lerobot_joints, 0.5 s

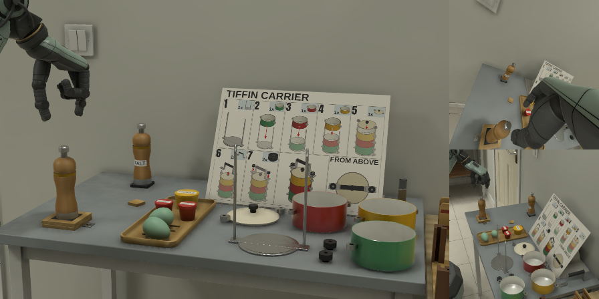R joints 32 7 140 1 -110 -1, 457 -210 254, 1 0 -100, 86 -51 1, 38, tips 20 17 149, 19 95 150, 8 52 89, -14 49 80. Torso joints 722. Camera -801 -901 489, 94 25 -22, 26 -97 1
{"j1.pos": 32.2, "j2.pos": 7.2, "j3.pos": 139.9, "j4.pos": 1.2, "j5.pos": -109.6, "j6.pos": -1.0, "grip.pos": 33, "thumb_x.pos": 19.8, "thumb_y.pos": 17.1, "thumb_z.pos": 148.8, "index_x.pos": 19.5, "index_y.pos": 95.3, "index_z.pos": 150.0, "middle_x.pos": 8.3, "middle_y.pos": 52.1, "middle_z.pos": 89.2, "ring_x.pos": -13.7, "ring_y.pos": 48.6, "ring_z.pos": 79.5, "t1.pos": 721.5}

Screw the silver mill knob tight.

{"j1.pos": 32.2, "j2.pos": 9.2, "j3.pos": 140.7, "j4.pos": 1.2, "j5.pos": -112.7, "j6.pos": -1.0, "grip.pos": 33, "thumb_x.pos": 19.6, "thumb_y.pos": 16.2, "thumb_z.pos": 148.8, "index_x.pos": 19.6, "index_y.pos": 95.0, "index_z.pos": 150.0, "middle_x.pos": 8.2, "middle_y.pos": 51.8, "middle_z.pos": 88.6, "ring_x.pos": -13.7, "ring_y.pos": 48.8, "ring_z.pos": 79.0, "t1.pos": 721.5}
